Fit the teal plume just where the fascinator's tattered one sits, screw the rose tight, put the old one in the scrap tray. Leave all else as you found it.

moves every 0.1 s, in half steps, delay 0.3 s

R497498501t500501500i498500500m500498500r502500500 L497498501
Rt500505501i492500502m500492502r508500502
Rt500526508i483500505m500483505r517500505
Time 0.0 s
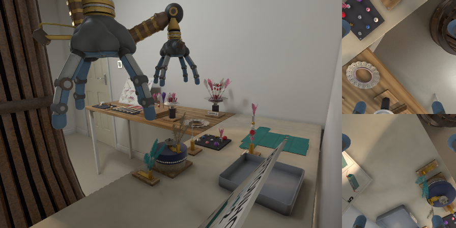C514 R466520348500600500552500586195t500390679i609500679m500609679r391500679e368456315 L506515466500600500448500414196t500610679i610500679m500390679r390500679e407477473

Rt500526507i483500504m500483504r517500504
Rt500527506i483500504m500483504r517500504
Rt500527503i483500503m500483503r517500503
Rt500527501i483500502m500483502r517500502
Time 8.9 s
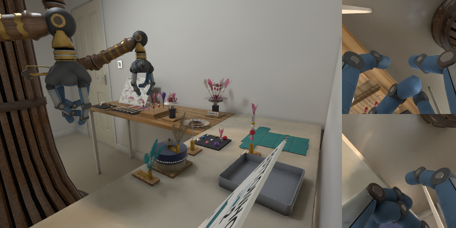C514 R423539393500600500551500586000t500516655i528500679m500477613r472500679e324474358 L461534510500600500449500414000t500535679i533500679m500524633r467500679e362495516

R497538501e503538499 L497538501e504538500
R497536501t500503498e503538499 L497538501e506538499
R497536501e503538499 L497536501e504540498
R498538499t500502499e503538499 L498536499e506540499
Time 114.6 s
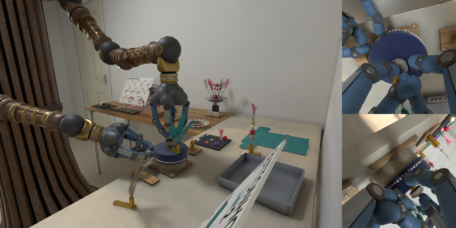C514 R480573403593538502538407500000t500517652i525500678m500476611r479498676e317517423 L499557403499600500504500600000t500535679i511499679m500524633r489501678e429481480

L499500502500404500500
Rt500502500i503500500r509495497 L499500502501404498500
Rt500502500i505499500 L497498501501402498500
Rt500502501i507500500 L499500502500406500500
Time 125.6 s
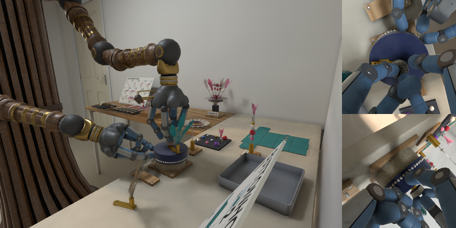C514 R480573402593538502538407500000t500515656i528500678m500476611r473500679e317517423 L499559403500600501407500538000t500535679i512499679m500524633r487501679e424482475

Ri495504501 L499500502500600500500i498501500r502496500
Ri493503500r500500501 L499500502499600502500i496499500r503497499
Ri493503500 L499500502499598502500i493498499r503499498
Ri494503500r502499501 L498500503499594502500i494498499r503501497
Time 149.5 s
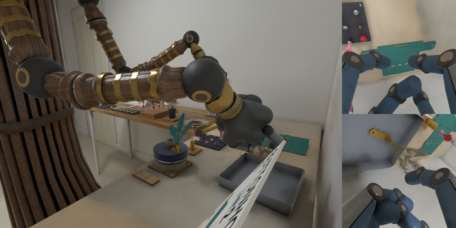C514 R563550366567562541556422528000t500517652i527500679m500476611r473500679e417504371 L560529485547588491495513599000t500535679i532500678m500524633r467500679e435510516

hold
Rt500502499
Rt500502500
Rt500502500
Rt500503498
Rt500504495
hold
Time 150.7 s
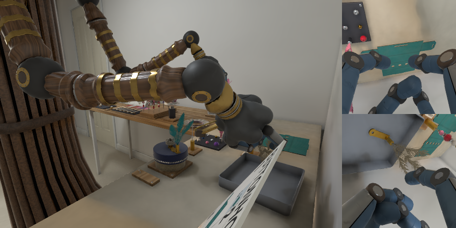C514 R563550366567562542556422528000t500517653i527500679m500476611r473500679e417504371 L561529485547588491495513599000t500535679i532500678m500524633r467500679e435510516

Rt500502498
Rt500502499
hold
Rt500502499
Rt500502500
Rt500502500
Rt500503498
Rt500504495
hold
Rt500504495
Rt500503496
hold
hold
hold
Rt500502498
Rt500502499
hold
Rt500502499
Rt500502500
Rt500502500
Rt500503498
Rt500504495
hold
Rt500504495
Rt500503496
hold
hold
hold
Rt500502498
Rt500502499
hold
Rt500502499
Rt500502500
Rt500502500
Rt500503498
Rt500504495
hold
Rt500504495
Rt500503496
hold
hold
hold
Rt500502498
Rt500502499
hold
Rt500502499
Rt500502500
Rt500502500
Rt500503498
Rt500504495
hold
Rt500504495
Rt500503496
hold
hold
hold
Rt500502498
Rt500502499
hold
Rt500502499
Rt500502500
Rt500502500
Rt500503498
Rt500504495
hold
Rt500504495
Rt500503496
hold
hold
hold
Rt500502498
Rt500502499
hold
Rt500502499
Rt500502500
Rt500502500
Rt500503498
Rt500504495
hold
Rt500504495
Rt500503496
hold
hold
hold
Rt500502498
Rt500502499
hold
Rt500502499
Rt500502500
Rt500502500
Rt500503498
Rt500504495
hold
Rt500504495
Rt500503496
hold
hold
hold
Rt500502498
Rt500502499
hold
Rt500502499
Rt500502500
Rt500502500
Rt500503498
Rt500504495
hold
Rt500504495
Rt500503496
hold
hold
hold
Rt500502498
Rt500502499
hold
Rt500502499
Rt500502500
Rt500502500
Rt500503498
Rt500504495
hold
Rt500504495
Rt500503496
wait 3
Rt500502498
Rt500502499
hold
Rt500502499
Rt500502500
Rt500502500
Rt500503498
Rt500504495
hold
Rt500504495
done
